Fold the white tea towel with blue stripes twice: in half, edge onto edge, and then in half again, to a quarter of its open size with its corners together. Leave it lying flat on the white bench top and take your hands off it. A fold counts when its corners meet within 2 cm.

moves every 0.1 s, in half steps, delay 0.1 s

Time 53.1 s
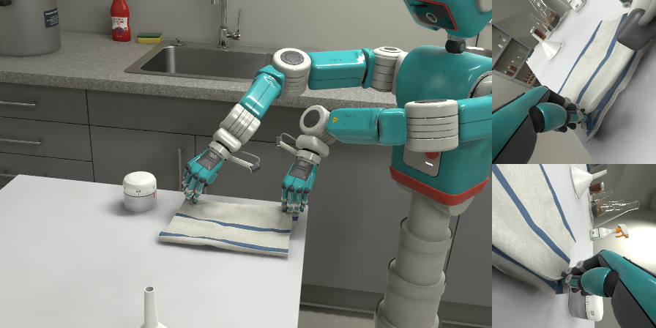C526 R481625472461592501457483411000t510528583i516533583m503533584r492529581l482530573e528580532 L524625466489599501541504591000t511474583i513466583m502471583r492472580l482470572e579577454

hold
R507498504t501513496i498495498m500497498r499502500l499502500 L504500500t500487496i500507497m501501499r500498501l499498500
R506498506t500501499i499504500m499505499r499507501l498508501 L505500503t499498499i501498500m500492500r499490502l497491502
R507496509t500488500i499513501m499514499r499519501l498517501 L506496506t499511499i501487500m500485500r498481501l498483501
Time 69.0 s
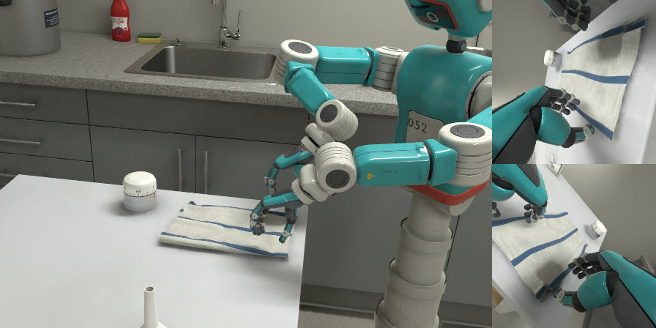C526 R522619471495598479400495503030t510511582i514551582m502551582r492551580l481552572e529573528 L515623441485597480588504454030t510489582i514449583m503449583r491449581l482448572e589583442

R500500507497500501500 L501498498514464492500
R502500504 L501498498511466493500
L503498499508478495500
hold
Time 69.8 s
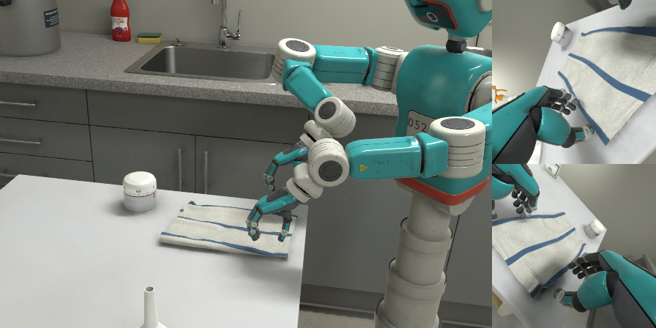C526 R522619472495597477400495503030t510511582i514551582m502551582r492551580l481552572e529573529 L515624440495599487598502479030t510489582i514449583m503449583r491449581l482448572e587582444

L507526504498500499500
L507522504
L505516503
L505508503
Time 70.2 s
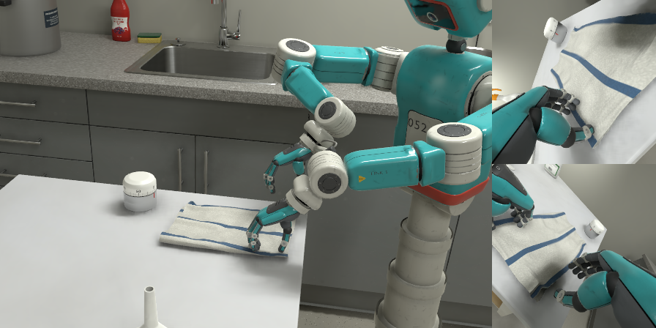C526 R522619472495597477400495503030t510511582i514551582m502551582r492551580l481552572e529573529 L515630440496599487598501479030t510489582i514449583m503449583r491449581l482448572e586586445

hold
hold
Lt501500500
L505504503
hold
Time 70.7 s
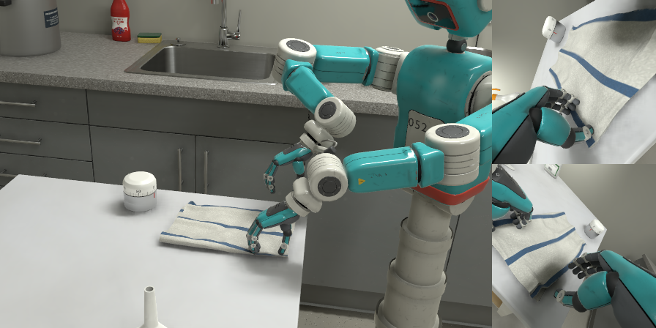C526 R522619472494597477400495503030t510511582i514551582m502551582r492551580l481552572e529573529 L515630440496599486598501479030t509489582i514449582m503449583r491449581l482448572e586586445

hold
Lt501495500i500504500m500506499r500505500l500505500
hold
Li500504500m500505500r500506500l500505500
Lt501496500i500504500m500504500r500506500l500505500
L506504501t501496500i500504500m500504500r500506500l500505500
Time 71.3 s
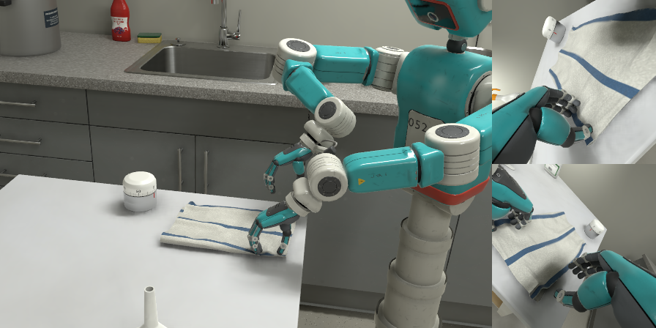C526 R522619472495597477400495503030t510511582i514551582m502551582r492551580l481552572e529573529 L515630440495599486598502479024t509487582i514452583m503455582r491454581l481453572e586586445

Lt501496500i500504500m500505500r500506500l500506500
Lt501496500i500504500m500505500r500506500l500506500
Lt501496500i500505500m500505500r500506500l501506500
Lt501495500m500505500r500506500l501506500
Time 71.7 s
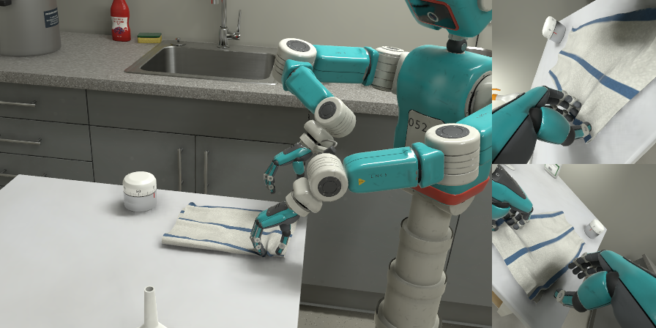C526 R522619472495597477400495503030t510511582i514551582m502551582r492551580l481552572e529573529 L515630440495599487598502479016t509484582i514456583m503461583r491462581l481461572e586586445

Lt501501500i500505500m500505500r500506500l500506500
Li500505500m500505500r500506499l500506500
Li500505500m500505500r500505499
Li500505500m500505500
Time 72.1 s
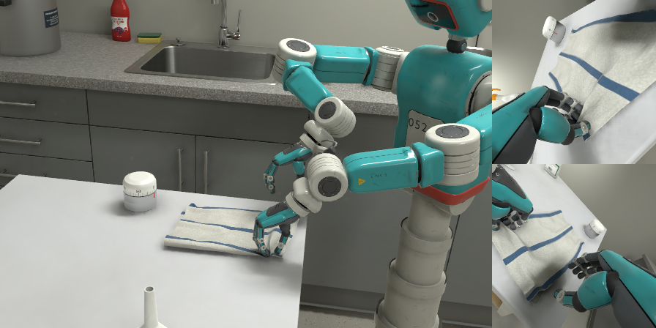C526 R522619472495597477400495503030t510511582i514551582m502551582r492551580l481552572e529573529 L515630440495599487598502479010t509484582i513460583m503466583r491469581l481467573e586586445

Li500505500m500504500
Li501505499l501501500
Li501506499
Li500505499
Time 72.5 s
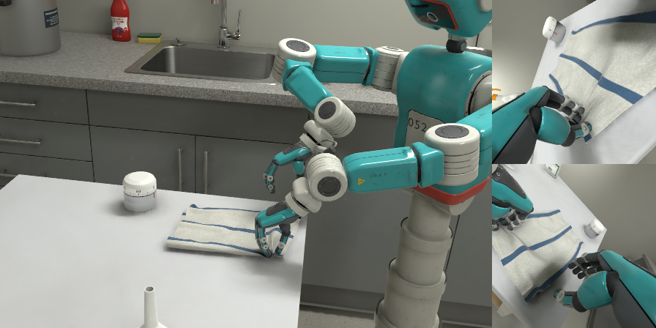C526 R522619472495597477400495503030t510511582i514551582m502551582r492551580l481552572e529573529 L515630440495599487598502479007t509485582i514466583m503471583r491472580l482470573e586586445

Li500504499
Lt501494500i499501500m500501499
Lt501488498i499504499m500503498
Lt502483496i499506497m500505497
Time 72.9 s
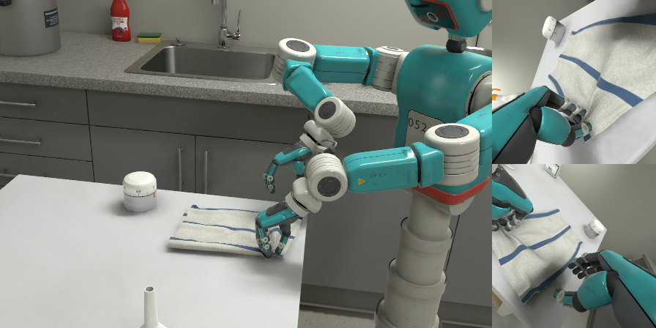C526 R522619472495597477400495503030t510511582i514551582m502551582r492551580l481552572e529573529 L515630440496599486598501479004t509484582i514469582m503471583r491472580l483470572e586586445

Lt502484495i499506497
L505502503
L505498503
L505492503
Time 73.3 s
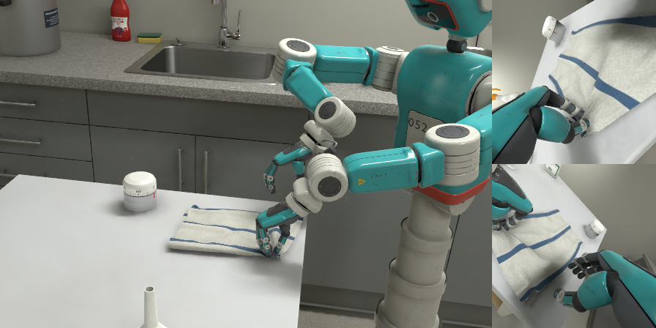C526 R522619472495597478400495503030t510511582i514551582m502551582r492551580l481552572e529573529 L515630440496599486598501479000t509480582i512470581m505471583r491472580l483470572e586586445

L505486503
L507484504
hold
hold
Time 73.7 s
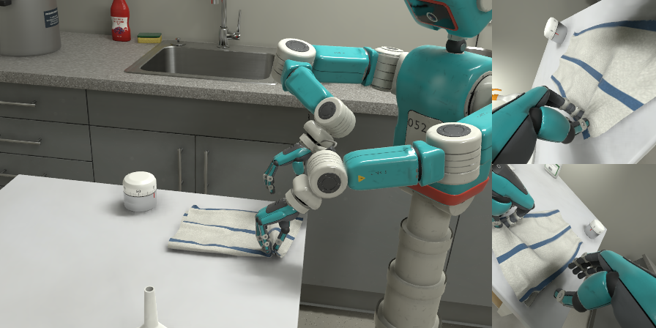C526 R522619472495597478400495503030t510511582i514551582m502551582r492551580l481552572e529573529 L515628440496599487598502478000t509480581i512470581m505471583r491472580l483470572e586585445

hold
R502502497503502499500 L506498501503506518500e514502485
R503504490505504499500 L509498501506510534500
R505508484510504499500 L512498500508512542500
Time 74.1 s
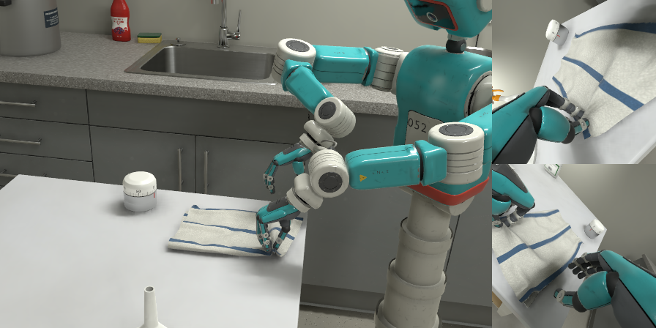C526 R522619471495598479400496504030t510511582i514551582m502551582r492551580l481552572e529574527 L515628440487598488597510476000t509480581i512470581m505471583r491472580l483470572e590585441

R504510481513504498500 L512500503508514542500
R505514480515504498500 L510500503509512540500
R505514480516506496500 L507500504508510537500
R504512481514506496500 L507498504504508528500
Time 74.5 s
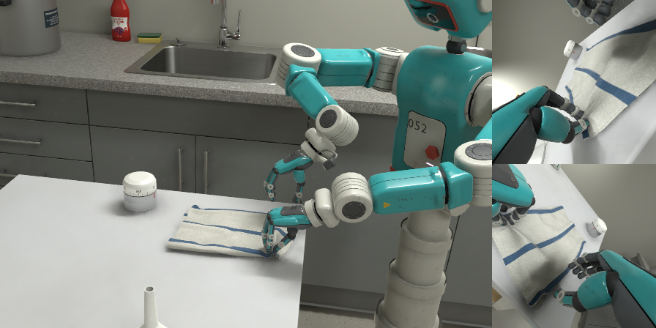C526 R523622467496599489400497507030t510511582i514551582m502551582r492551580l481552572e532575519 L515628440458591497587539469000t509480581i512470582m505471583r491472580l483470572e598593437

R504508486509504496500 L507498504501506517500
L505498503501502510500
hold
hold
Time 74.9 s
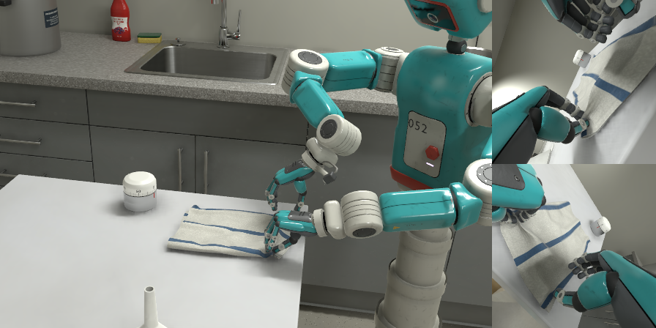C526 R523624464498600495400498510030t510511582i514551582m502551582r492551580l481552572e534576516 L515628440448585500580550467000t509480581i512470582m505471583r491472580l483470572e600598437

hold
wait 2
L503496506
hold
L503496506
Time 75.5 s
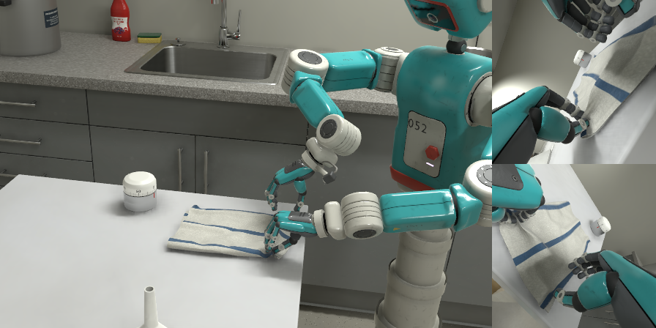C526 R523624464498600495400498510030t510511582i514551582m502551582r492551580l481552572e534576516 L515628440447585500580550467000t509480581i512470582m505471583r491472580l483470572e600598437

hold
hold
R504510500502500501500
R508520498
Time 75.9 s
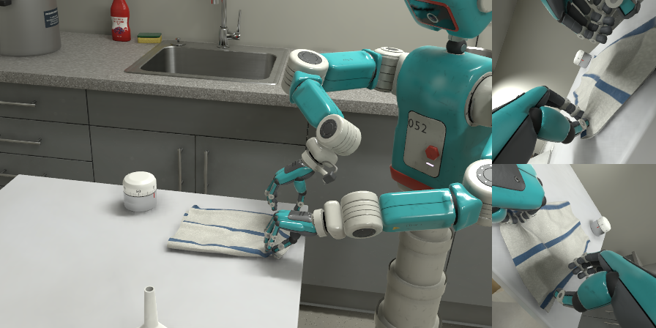C526 R523624464498600495400498510030t510511582i514551582m502551582r492551580l481552572e534576516 L515628440447585500580550467000t509480581i512470582m505471583r491472580l483470572e600598437

R508524498
R504522500
R501520503
R501516503
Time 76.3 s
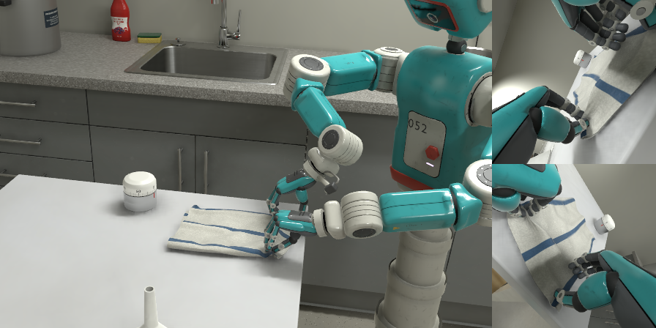C526 R524628464497600495400498510030t510511582i514551582m502551582r492551580l481552572e534579514 L515628440447585500580550467000t509480581i512470582m505471583r491472580l483470572e600598437

R502510504
hold
hold
R501506503t500499501
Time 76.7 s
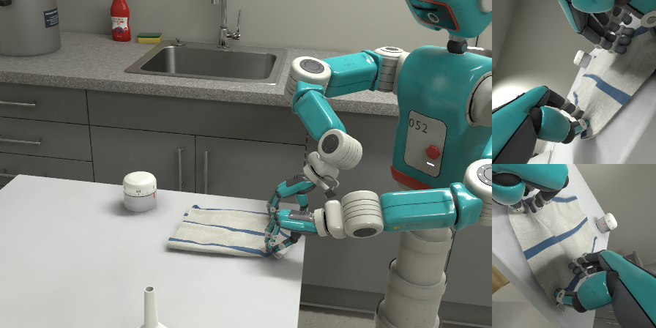C526 R524630464497600495400498510030t510512582i514551582m502551582r492551580l481552572e534579514 L515628440447585500580550467000t509480581i512470582m505471583r491472580l483470572e600598437

R501506503501500498500
Rt500499501
Rm501500501
hold
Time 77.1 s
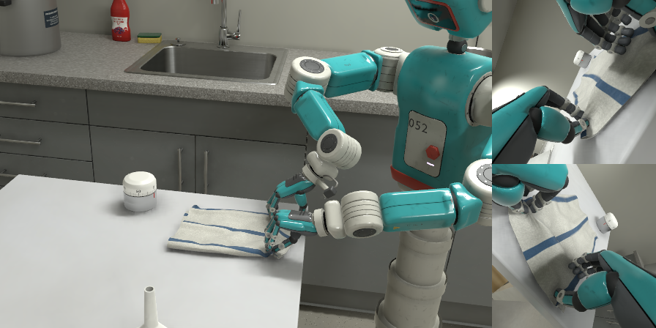C526 R524630464499600496400499510030t510511582i514551582m503551583r492551580l481552572e535579514 L515628440447585500580550467000t509480581i512470582m505471583r491472580l483470572e600598437

hold
Rm500500501
R501506503
R501504503498500499500
hold
Rm500501501
Rm500502501 L502496504
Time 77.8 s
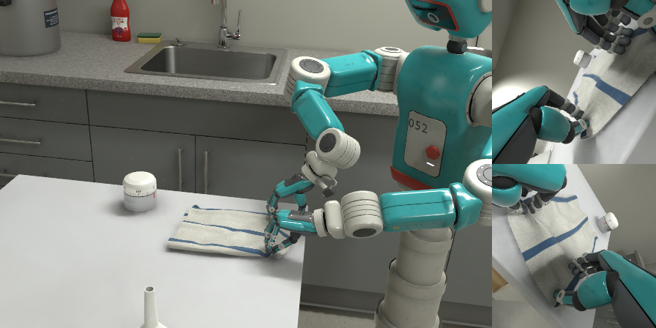C526 R524630464499600495400499510030t510510582i514551582m503550583r492551580l481552572e534579514 L515628440447585500580550467000t509480581i512470582m505471583r491472580l483470572e600598437

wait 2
Rt500505500i500496500m500495500r500495500l500495500
hold
Rt500506500i500496500m500495500r500495500l501495500
Rt500506499i500496500m500495500r500495500l501495500
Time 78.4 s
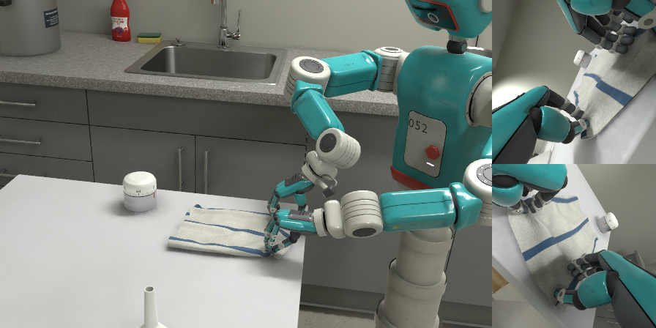C526 R524630463499600495400499510024t509512583i514547582m503545583r492546580l482547572e534579514 L515628440447585500580550467000t509480581i512470582m505471583r491472580l483470572e600598437

Rt501507499i500496500m500495500r500495500l500495500
Ri500496500m500495500r500494500l500495500
Ri500496500m500496500r500494500l500495500
R502504504t500504500i500496500m500496500r500494500l500495500
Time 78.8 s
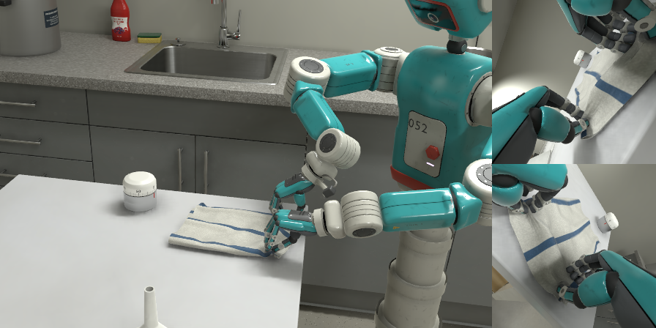C526 R524630463499600495400500510015t510517582i514543582m503540582r492541581l482542572e534579514 L515628440447585500580550467000t509480581i512470582m505471583r491472580l483470572e600598437

Ri500496500m500496500r500494500l500495500
Rt500504500i500496500r500494500l500495500
Rt500505500i500496500m500496501r500494499l500495500
Rt500505500i500496500m500496501r500494499l501495500
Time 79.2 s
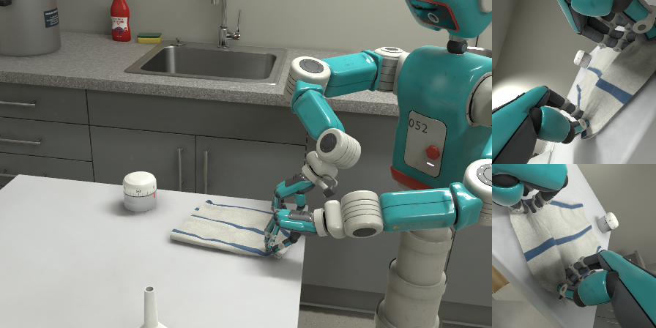C526 R524630463499600495400499510008t510518582i514537583m503535582r492533581l481535572e534579514 L515628440447585500580550467000t509480581i512470582m505471583r491472580l483470572e600598437

Rt500506500i500495500m500496500l501495500
Rt500507500i500495500m500495500
Rt500503499i500495499m500495500
Rt500506499m500498500
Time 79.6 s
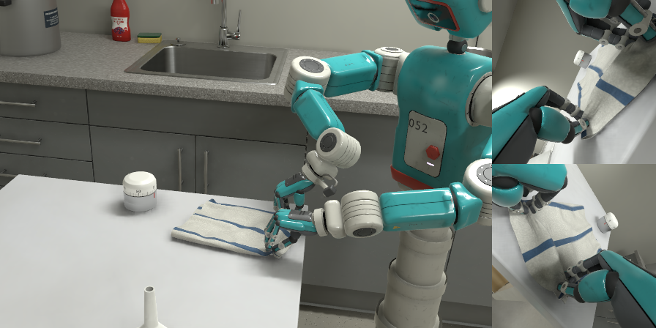C526 R524630464499600495400499510003t510519583i514533583m503531583r492529580l482530572e534579514 L515628440447585500580550467000t509480581i512470582m505471583r491472580l483470572e600598437

Rt500513496i499495498m500498498
Rt501519494i499493497m500497498
Rt501522492i499492496
Rm501495498 L502498504
R502504504
R502500504i499492497
R502494504
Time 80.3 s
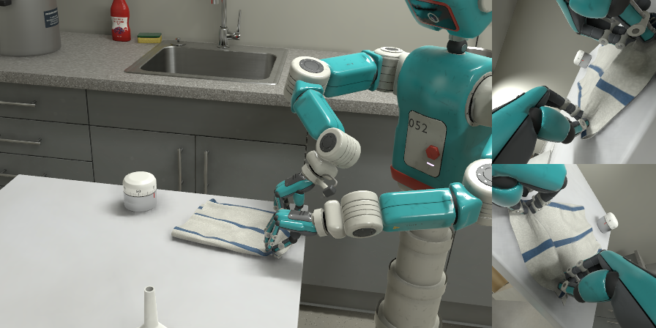C526 R524630464499600495400499510001t510521583i514532582m502532583r492529580l482530572e534579514 L515628440447585500580550467000t509480581i512470582m505471583r491472580l483470572e600598437

R502488504
R502486504m501494497
R502490504
hold
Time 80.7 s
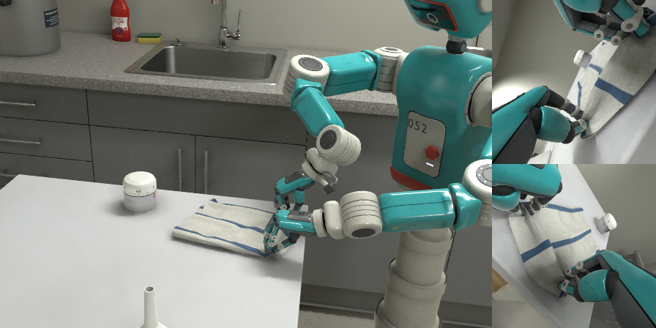C526 R524628464499600495400500510000t511521583i517530582m502532584r492529580l482530572e534578514 L515628440447585500580550467000t509480581i512470582m505471583r491472580l483470572e600598437

hold
hold
R507472504499496502500 L510470506
R513444505495494504500 L521442508502500501500
R517424507494494506500 L528422507504498505500
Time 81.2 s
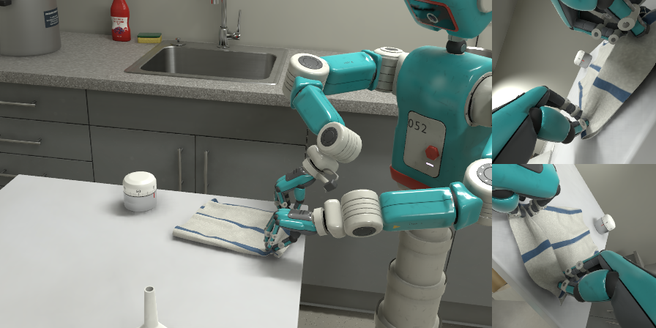C526 R524626464499600495400499509000t511521583i517530582m503532584r492529580l482530572e534577515 L515626440447585500580550467000t509480581i512470582m505471583r491472580l483470572e601596436

R518420508494494506500 L530418508504498505500e529442475
R512446507 L521446508e517460487
L509480508502500501500
hold
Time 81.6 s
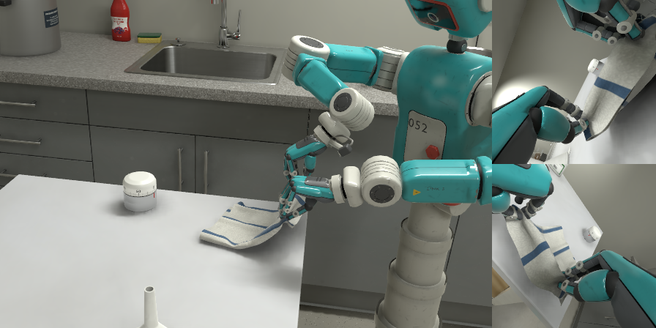C526 R527611465495599491400496505000t511521583i517530582m503532584r492529580l483530572e533569518 L520611440445584501579553469000t509480581i512470582m505471583r491472580l483470572e606585431

hold
hold
R502498504499500502500
hold
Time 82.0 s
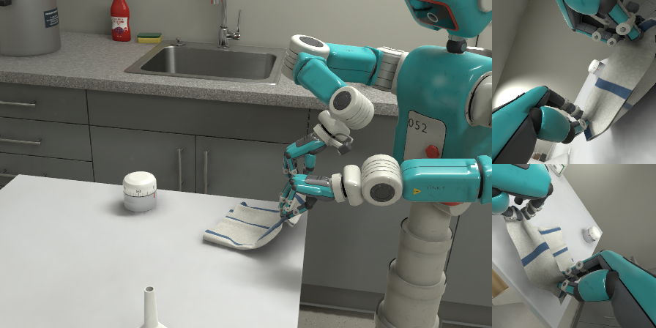C526 R527611465495599491400496505000t511521583i517530582m503532584r492529580l483530572e533569518 L520611440445583502579553469000t509480581i512470582m505471583r491472580l483470572e606585431

R505484503499500502500 L508480507
R510456506496498502500 L517452507502498504500
R517430507494494506500 L525428508504498505500
R520412509492494509500 L532412509504498505500
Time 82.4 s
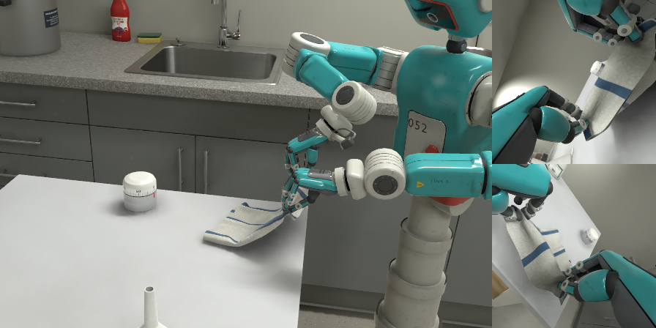C526 R528607465494599490400494504000t511521583i517530582m503532584r492529580l483530572e534566519 L521607441444583502579554470000t509480581i512470582m505471583r491472580l483470572e608582430

R520412509492494509500 L532410509504498505500
R517422507493494508500e506478506 L527420509504498505500e521464496
R512440507495496504500e514460511 L520438509505498503500
R508458507496496502500e517456510 L514458508
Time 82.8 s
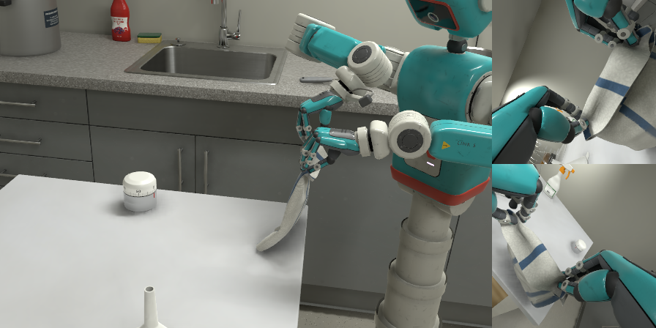C526 R531589466488598484401488500000t511521583i517530582m503532584r492529580l483530572e535559521 L527589441441581504577558473000t509480581i512470582m505471583r491472580l483470572e614574428

R506472506 L509476505502500501500
L504488505
hold
hold
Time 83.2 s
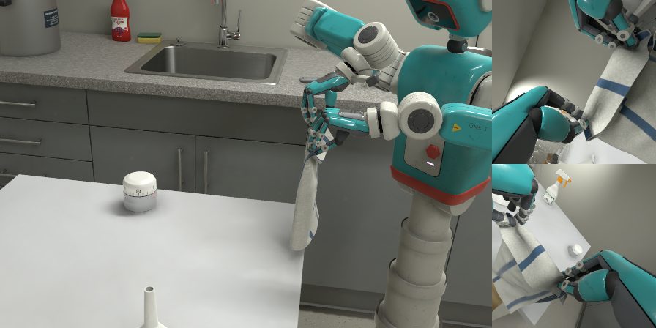C526 R532583466488598482401487499000t511521583i517530582m503532584r492529580l483530572e537552523 L529583442440580505577559474000t509480581i512470582m505471583r491472580l483470572e616571428

hold
hold
hold
L501502505
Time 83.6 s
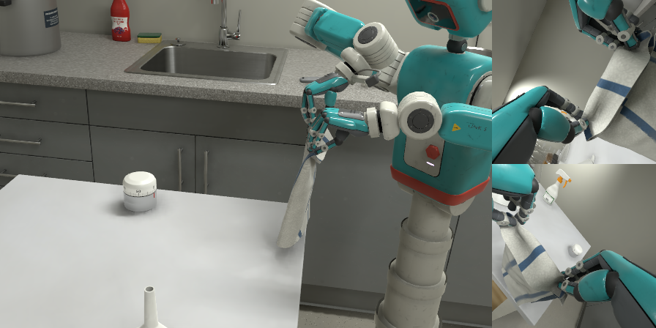C526 R532583466488598482401487499000t511521583i517530582m503532584r492529580l483530572e537552523 L529583442441580505577559474000t509480581i512470582m505471583r491472580l483470572e616571428

hold
hold
hold
hold
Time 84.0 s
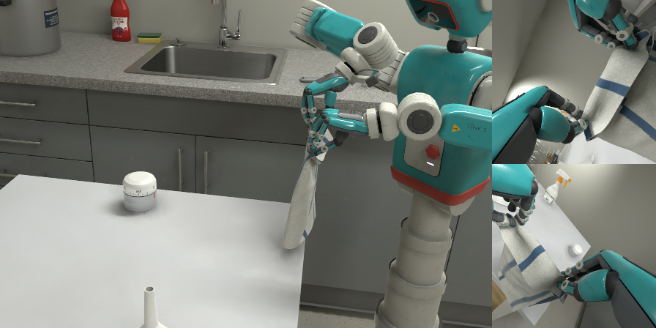C526 R532583466488598482401487499000t511521583i517530582m503532584r492529580l483530572e537552523 L529583442441580505577559474000t509480581i512470582m505471583r491472580l483470572e616571428

hold
hold
hold
hold
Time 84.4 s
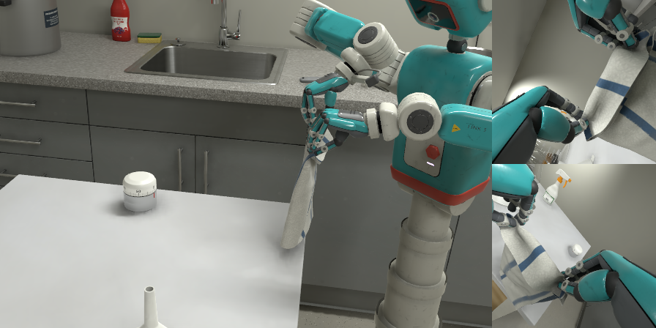C526 R532583466488598482401487499000t511521583i517530582m503532584r492529580l483530572e537552523 L529583442441580505577559474000t509480581i512470582m505471583r491472580l483470572e616571428

hold
hold
hold
hold
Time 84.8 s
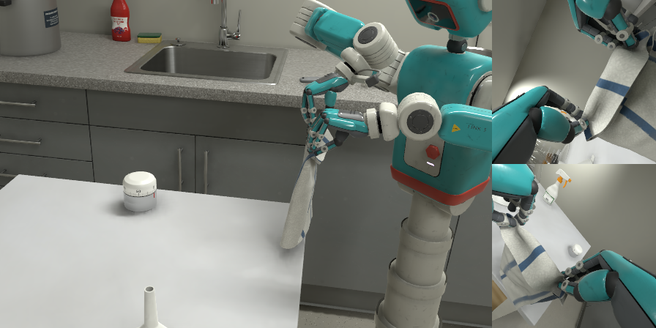C526 R532583466488598482401487499000t511521583i517530582m503532584r492529580l483530572e537552523 L529583442441580505577559474000t509480581i512470582m505471583r491472580l483470572e616571428

R480508507499500502500 L481506509499498502500
R456516511 L457516514498496503500
R435526515497500501500 L434528517495494504500
R423536520 L423536520495492504500
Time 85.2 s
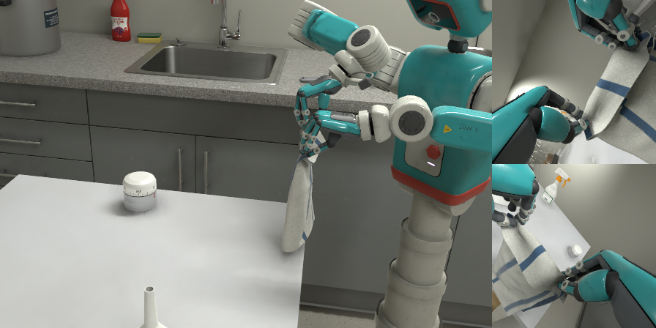C526 R528585467487597482401486499000t511521583i517530582m503532584r492529580l483530572e536554525 L525585442439579504576560475000t509480581i512470582m505471583r491472580l483470572e612572429

R421542520497500501500 L422540521496490507500
R422544519496502502500 L423544520496490507500
R424544515496502502500 L423544520493486508500
R426546514496500502500 L429546518492484509500
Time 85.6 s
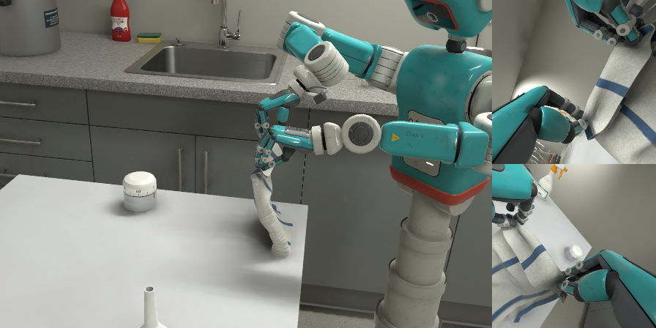C526 R509595471486597480401486500000t511521583i517530582m503532584r492529580l483530572e530562532 L505594446436577497575562479000t509480581i512470582m505471583r491472580l483470572e592579439

R445556511496500502500 L449558516491488507500
R467566508496500500500 L472568511490492501500
R499564502497498498500 L501566505487502490500
R523556497500496496500 L525556505484510479500
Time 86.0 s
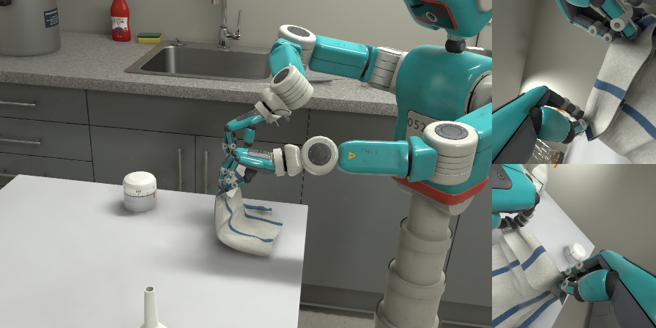C526 R498607473486596477401486500000t511521583i517530582m503532584r492529580l483530572e528570534 L494608448435575487576562480000t509480581i512470582m505471583r491472580l483470572e583586448

R531544495500494496500 L534542502485512477500e489446503
R527532497500496496500 L533534499487510478500e484440516
R523528500500496493500 L531524495487508478500e484448528
R522524499500496493500 L530524497486510476500e485468526
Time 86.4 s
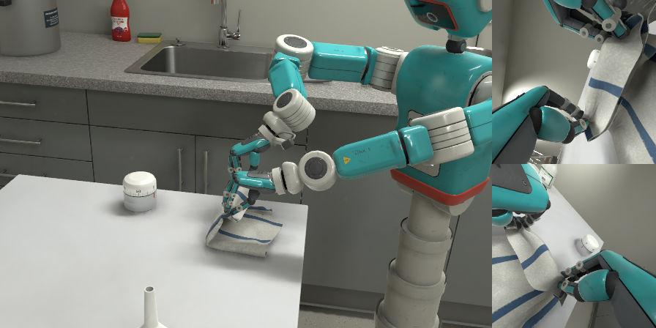C526 R503617472490597477401489497000t511521583i517530582m503532584r492529580l483530572e528573533 L498616447446583484582547468000t509480581i512470581m505471583r491472580l483470572e581576451

R523522497501496494500 L529524498485512475500e490488517
R518516497500496496500 L526518499485510477500e495498509
R514508499500496496500 L522510499490506482500e496504507
R509504501 L514506499494504490500e495508504
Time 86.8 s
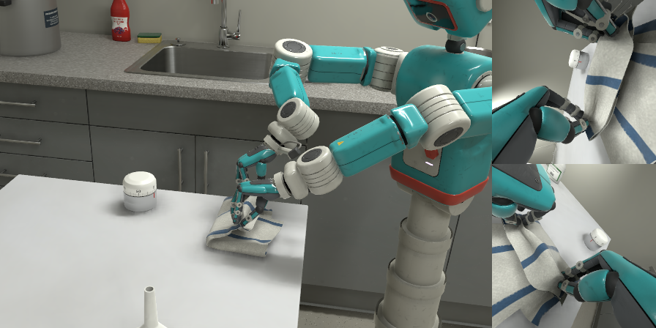C526 R506621471495597477400494494000t511521583i517530582m503532584r492529580l483530572e528575533 L502621447459589479585529457000t510480581i512470581m505471583r491472580l483470572e580573453

Le497510505
hold
hold
hold
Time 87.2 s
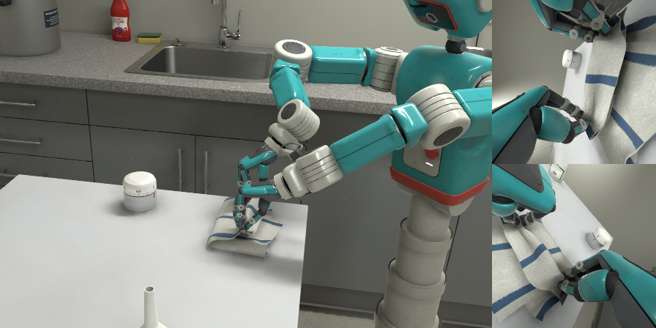C526 R507621471496597477400495493000t511521583i517530582m503532584r492529580l483530572e528575533 L503621446461589478586526455000t510480581i512470581m505471583r491472580l483470572e580573453

hold
R504498500 L509498501
L510496499
L510496499
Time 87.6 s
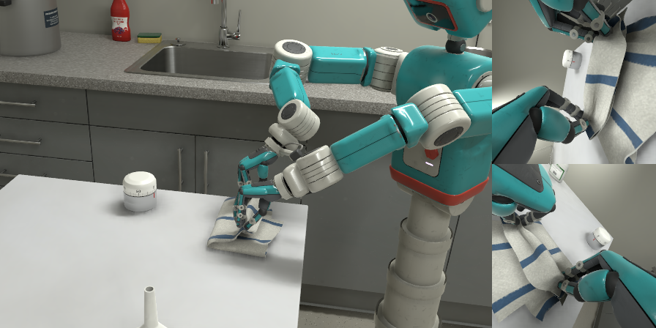C526 R507621471497597477400495493000t511521583i517530582m503532584r492529580l483530572e528575533 L503621446461589478586526455000t510480581i512470581m505471583r491472580l483470572e580573453

R504498500 L509498501
hold
hold
R504478500501502503500 L507480500505494508500
R504458500500502504500 L509460501511490516500
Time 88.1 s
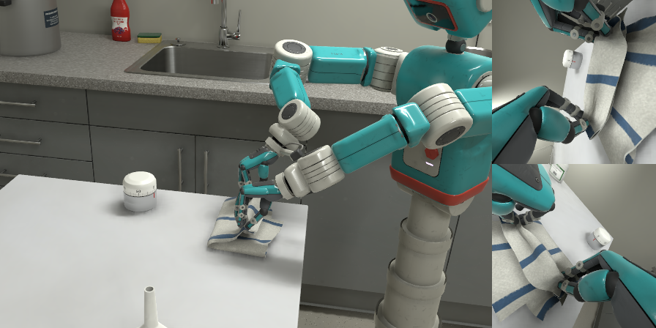C526 R507621471496597477400495493000t511521583i517530582m503532584r492529580l483530572e528575533 L504621446461589478586526455000t510480581i512470581m505471583r491472580l483470572e580573453

R504440500499504506500 L510442499515488523500
R503430499500506507500 L509432501516488528500
R502422501500506507500 L506426501518486529500
R499420502500504507500 L503422499519486527500
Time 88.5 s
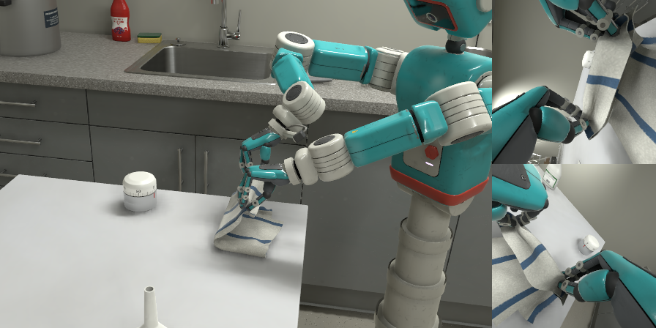C526 R507608471491597477401490497000t511521583i517530582m503532584r492529580l483530572e529568533 L504608446447583483583546468000t509480581i512470581m505471583r491472580l483470572e588569443

R492426502500504507500 L495426501517486526500
R484436504499504506500 L486438504514488524500
R478458506500504504500 L480460507509492517500
R475480506 L477480507506496510500
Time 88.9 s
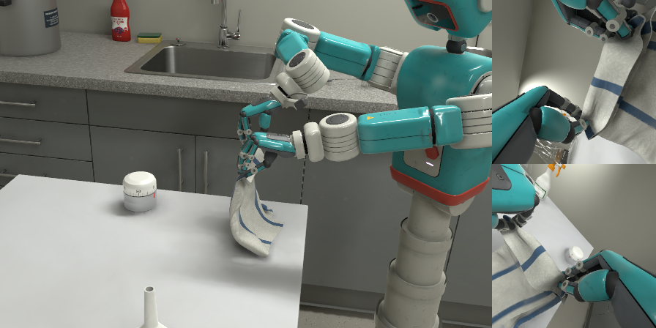C526 R504593471486596477401486500000t511521583i517530582m503532584r492529580l483530572e530562533 L501594446435574487576563481000t509480581i512470581m505471583r491472580l483470572e590570442

R484494504 L485492505
R496498502499500502500 L498498503502500501500
hold
L506500501
